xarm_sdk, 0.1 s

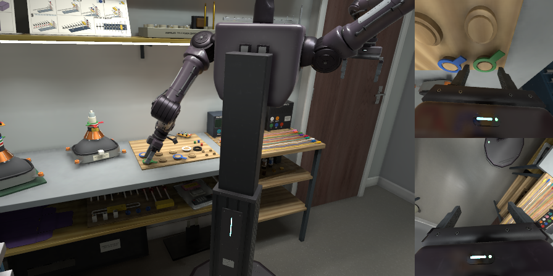R 286 -362 505, 0 0 -100, 19 98 0, 110. L 96 540 40, -30 40 -87, -80 -60 0, 66. Base. Camera -1006 -219 661, 87 34 -36, 38 -93 3
right.set_servo_cartesian([285.7, -361.9, 505.3, 179.9, 0.2, 168.9])
right.set_gripper_position(850)
left.set_servo_cartesian([96.4, 539.6, 39.7, 180.0, 29.9, -53.2])
left.set_gripper_position(508)
base.move(0.0, 0.0, 0.0)

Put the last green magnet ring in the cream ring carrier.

right.set_servo_cartesian([286.0, -361.9, 505.2, 179.9, 0.2, 168.9])
left.set_servo_cartesian([96.2, 539.7, 37.5, 180.1, 29.9, -53.3])
left.set_gripper_position(199)
base.move(-0.1, 0.0, 0.0)
